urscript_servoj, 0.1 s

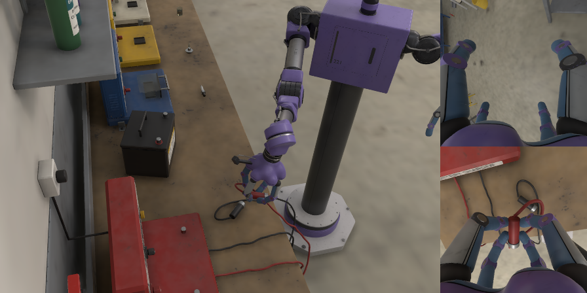R joints 66 -10 47 115 133 -23, 803 -186 157, 14 -18 -97, -91 35 -20, 32, tips 0 -25 177, 26 2 177, 2 26 177, -25 -2 177. L joints 25 115 135 -114 88 -69, 474 416 384, 55 20 -81, 10 -98 -18, 195, tips 0 110 179, 110 0 179, 0 -110 179, -110 0 179. Camera 1775 34 1355, -67 -24 -70, -37 93 3
servoj([1.1452, -0.1797, 0.8123, 2.0004, 2.3213, -0.4098]) # right
rq_move(214) # right
set_thumb([0.000, -0.025, 0.177]) # right
set_index([0.026, 0.002, 0.177]) # right
set_middle([0.002, 0.026, 0.177]) # right
set_ring([-0.025, -0.002, 0.177]) # right
servoj([0.4277, 2.0012, 2.3552, -1.9817, 1.5400, -1.2089]) # left
rq_move(0) # left
set_thumb([0.000, 0.110, 0.179]) # left
set_index([0.110, 0.000, 0.179]) # left
set_middle([0.000, -0.110, 0.179]) # left
set_ring([-0.110, 0.000, 0.179]) # left

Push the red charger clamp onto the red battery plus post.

servoj([1.1846, -0.2105, 0.8326, 1.8270, 2.3353, -0.5187]) # right
rq_move(234) # right
set_thumb([0.001, -0.016, 0.172]) # right
set_index([0.013, -0.010, 0.170]) # right
set_middle([-0.009, 0.013, 0.170]) # right
set_ring([-0.014, 0.009, 0.171]) # right
servoj([0.4288, 1.9982, 2.3553, -1.9840, 1.5429, -1.2102]) # left
